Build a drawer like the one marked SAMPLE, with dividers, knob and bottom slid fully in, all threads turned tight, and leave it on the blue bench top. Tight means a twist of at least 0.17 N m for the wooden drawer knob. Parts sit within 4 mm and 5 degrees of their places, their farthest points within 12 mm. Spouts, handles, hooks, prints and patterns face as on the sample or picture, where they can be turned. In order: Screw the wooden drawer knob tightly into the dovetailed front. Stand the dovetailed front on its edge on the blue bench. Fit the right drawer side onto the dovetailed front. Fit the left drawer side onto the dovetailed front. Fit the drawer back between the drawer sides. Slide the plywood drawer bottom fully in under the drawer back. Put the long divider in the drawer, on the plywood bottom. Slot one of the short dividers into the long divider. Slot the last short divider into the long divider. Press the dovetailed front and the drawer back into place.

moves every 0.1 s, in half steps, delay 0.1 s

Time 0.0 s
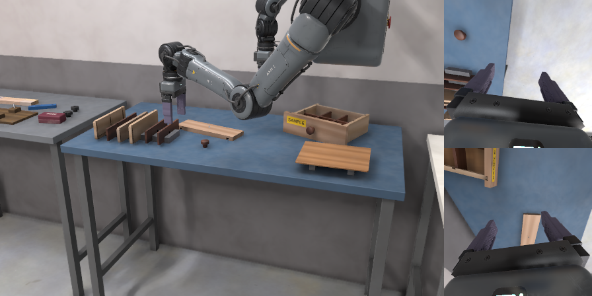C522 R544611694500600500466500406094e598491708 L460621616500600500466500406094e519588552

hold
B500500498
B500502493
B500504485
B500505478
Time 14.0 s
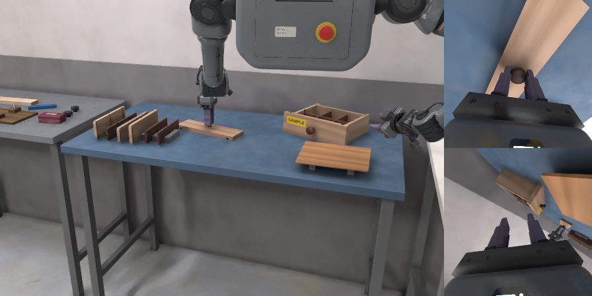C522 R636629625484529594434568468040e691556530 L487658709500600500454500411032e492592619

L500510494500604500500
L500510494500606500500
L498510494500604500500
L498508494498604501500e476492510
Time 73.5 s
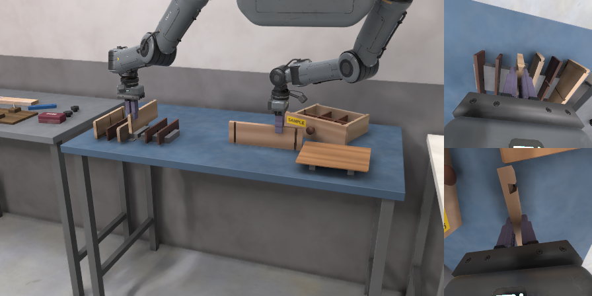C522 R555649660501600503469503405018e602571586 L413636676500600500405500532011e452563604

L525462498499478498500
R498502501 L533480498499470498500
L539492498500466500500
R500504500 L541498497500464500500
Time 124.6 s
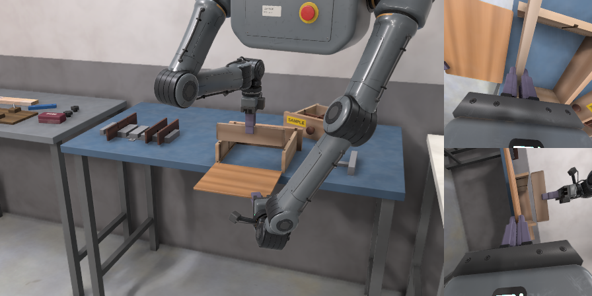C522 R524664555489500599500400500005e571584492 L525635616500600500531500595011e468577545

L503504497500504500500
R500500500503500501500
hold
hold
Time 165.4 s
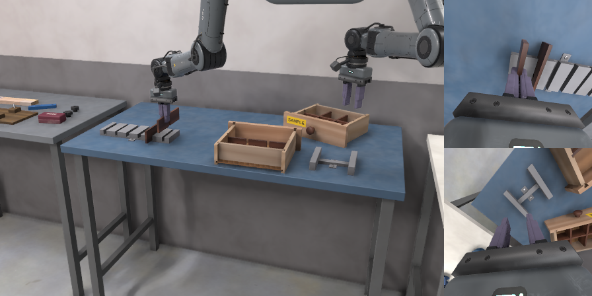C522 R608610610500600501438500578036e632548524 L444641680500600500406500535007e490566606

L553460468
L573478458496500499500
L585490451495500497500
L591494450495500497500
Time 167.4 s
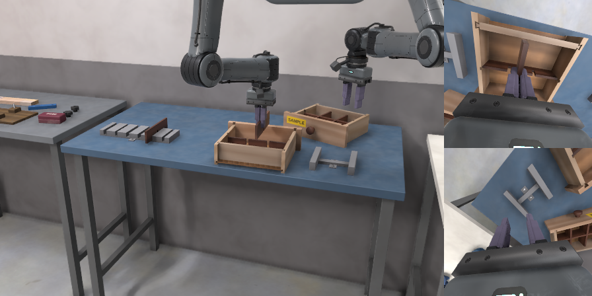C522 R608610610500600501438500578036e632548524 L537635629500600499405500533007e486568563

L513508496
L504504499
hold
hold
hold
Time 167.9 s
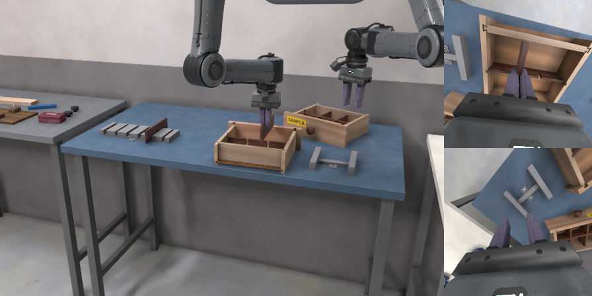C522 R608610610500600501438500578036e632548524 L538636628500600500406501533007e487568563

hold
L501502502503500501500
L503506503
L503512503
L503514503
L501516504
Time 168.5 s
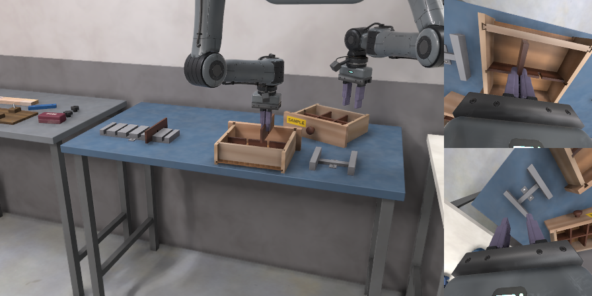C522 R608610610500600501438500578036e632548524 L539638629500600501406500533007e490568562

L499516504
L501518504
L501520502
L501516502
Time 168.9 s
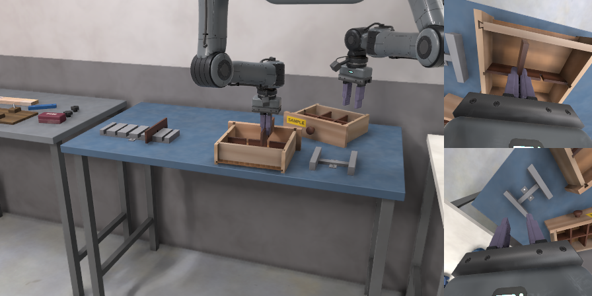C522 R608610610500600501438500578036e632548524 L539642630500600500405500533007e494568560

L498512501
L499510496
L498508494
L498506492
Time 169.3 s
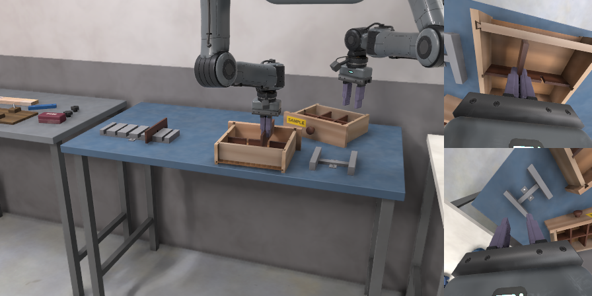C522 R608610610500600501438500578036e632548524 L539643630500600501405500533007e495568558

L497506490499500503500
L497510490500500506500
L499514492499500511500
L502518493502500520500
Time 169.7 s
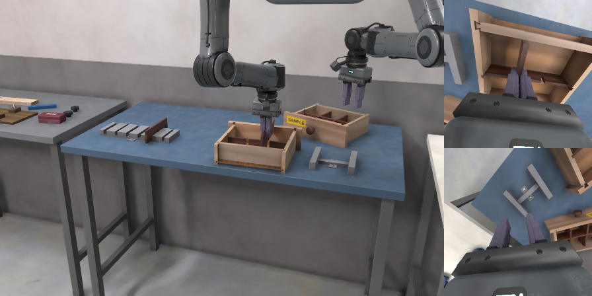C522 R608610610500600501438499578036e632548524 L539644629498600504405497532007e493568561

L502522493505500530500
L498522494507500534500
L495520497507500534500e499500622
L493520498504500524500e506496582
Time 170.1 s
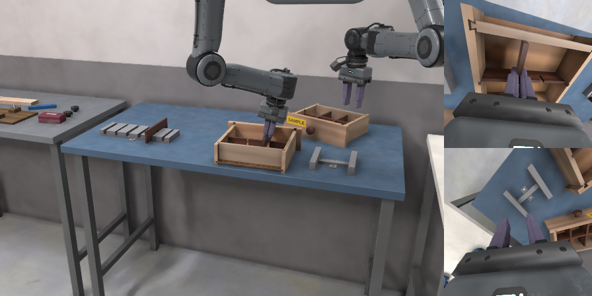C522 R608610610500600501438500578036e632547524 L540647629477597511408474531007e488570587

L493518498500500515500e509498533
L497514497e506500506
L501510496499498503500
L504508492
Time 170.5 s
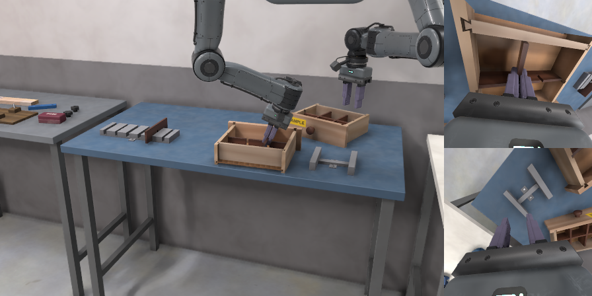C522 R608610610500600501438500578036e632548524 L540650629468594513411465530007e490569592

L506508492496500495500
L508510491491502484500
L504510494489502472500
L501512496489502466500
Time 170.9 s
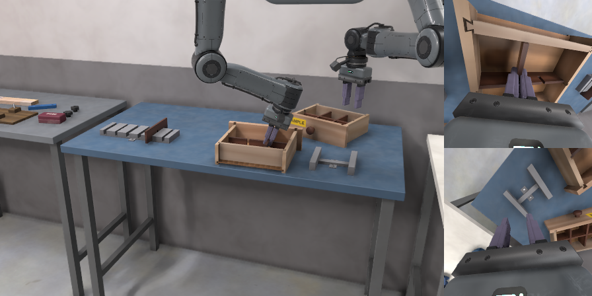C522 R608610610500600501438499578036e632548524 L541651629475596509409473531007e490570579

L497514497490502468500
L493522498494500475500
L491528499496500480500
L491526499
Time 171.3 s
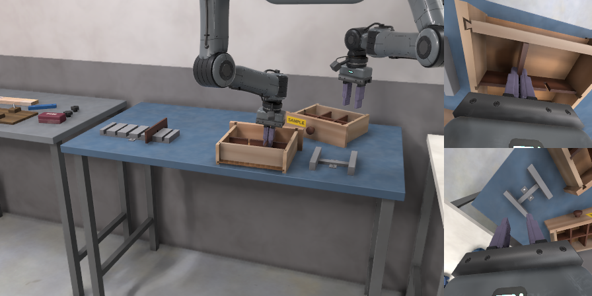C522 R608610610500600500438500579036e632548524 L541653629497600501405497532007e498568558

L491520499
L493514498
hold
L493506498500500500500
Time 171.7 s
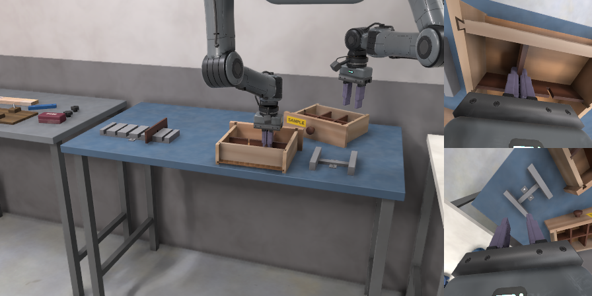C522 R608610610500600501438500578036e632548524 L541656629500600501406500533007e500568557

L493506498
hold
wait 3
L493510498
L493516498
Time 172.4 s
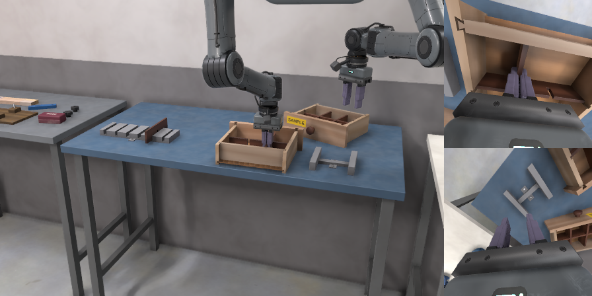C522 R608610610500600501438500578036e632548524 L541656629500600500406500533007e501567557

L493516498
L493514498
L493510498
L493506498
L493504498
hold
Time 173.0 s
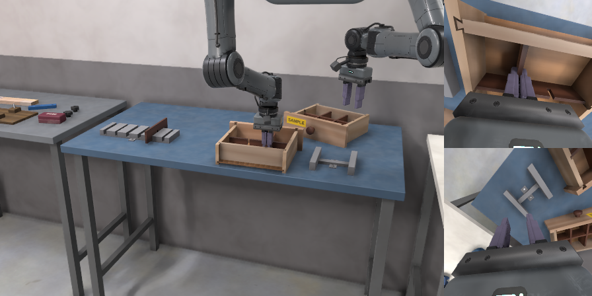C522 R608610610500600501438500578036e632548524 L541656629500600500406500533007e501567557

hold
L495504497501498502519
hold
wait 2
L498502501
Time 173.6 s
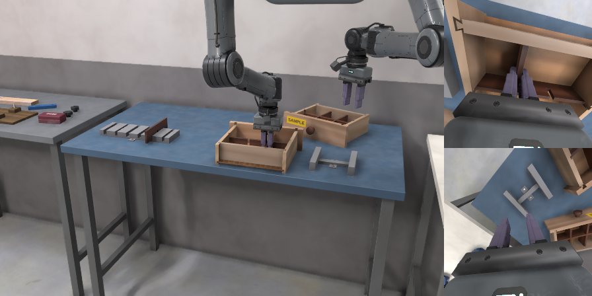C522 R608610610500600501438500578036e632548524 L540657628500600500405500532025e500567557

hold
L501494502
L500484500
L498470501
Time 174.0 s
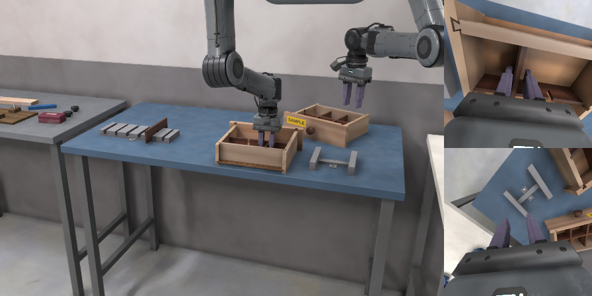C522 R608610610500600501438500578036e632548524 L540656628500600500405499532026e499567557

L498454501500502500500
L488446508
L473448519
L455460531501500502507
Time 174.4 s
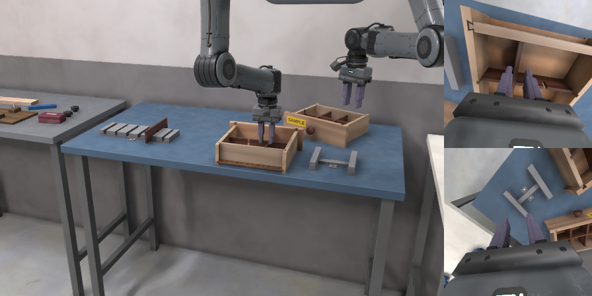C522 R608610610500600501438500578036e632548524 L538646630500600501406499533026e492568558

L436478544501500504500
L422490550501500504500
L415496555501500504500
L411498556501500504500
